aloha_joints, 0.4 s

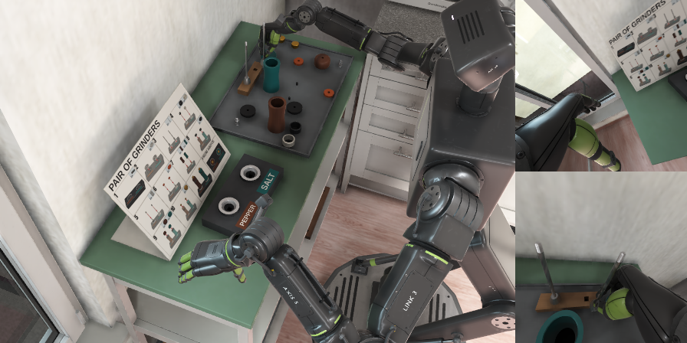R joints 30 46 -4 66 47 -58 25, 581 -524 872, 21 31 -93, 83 -56 0, 0, tips 15 39 124, 16 56 125, 6 44 68, -9 40 60, -21 39 54. L joints 32 59 -9 114 56 -90 25, 475 367 1025, 0 0 -100, -100 0 0, 96, tips 15 12 123, 21 -106 124, 4 -106 125, -13 -107 122, -28 -104 102. Torso joints 438. Base. Camera 249 897 2085, 15 -60 -78, -97 -24 0
[0.554, 1.029, -0.153, 1.982, 0.979, -1.574, 0.429, 1.00, 0.015, 0.012, 0.123, 0.021, -0.106, 0.124, 0.004, -0.106, 0.125, -0.013, -0.107, 0.122, -0.028, -0.104, 0.102, 0.519, 0.806, -0.061, 1.148, 0.828, -1.012, 0.434, 0.00, 0.015, 0.039, 0.124, 0.016, 0.056, 0.125, 0.006, 0.044, 0.068, -0.009, 0.040, 0.060, -0.021, 0.039, 0.054, 0.438, 0.000, 0.000, 0.000]

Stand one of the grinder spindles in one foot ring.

[0.554, 1.030, -0.153, 1.982, 0.979, -1.574, 0.429, 1.00, 0.015, 0.012, 0.123, 0.021, -0.106, 0.124, 0.004, -0.106, 0.125, -0.013, -0.107, 0.122, -0.028, -0.104, 0.102, 0.535, 0.820, -0.060, 1.171, 0.829, -1.047, 0.450, 0.00, 0.015, 0.047, 0.122, 0.017, 0.049, 0.123, 0.007, 0.044, 0.064, -0.009, 0.041, 0.057, -0.021, 0.041, 0.051, 0.438, 0.000, 0.000, 0.000]
